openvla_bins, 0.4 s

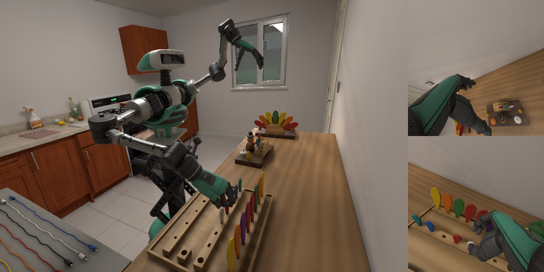R 58 207 617, 23 78 58, 88 9 -47, 28, tips 15 25 124, 23 68 125, 6 68 125, -10 40 66, -22 39 59. L 221 -341 947, 8 94 33, -97 -1 25, 96, tips 15 12 123, 21 -106 124, 4 -106 125, -13 -107 122, -28 -104 102. Base. Camera 1402, -8 -94 -33

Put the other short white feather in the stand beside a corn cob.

126 132 126 126 128 129 74 128 128 128 128 128 128 128 128 128 128 128 128 128 128 128 128 128 128 128 128 128 255 128 128 128 128 128 128 128 128 128 128 128 128 128 128 128 128 128 128
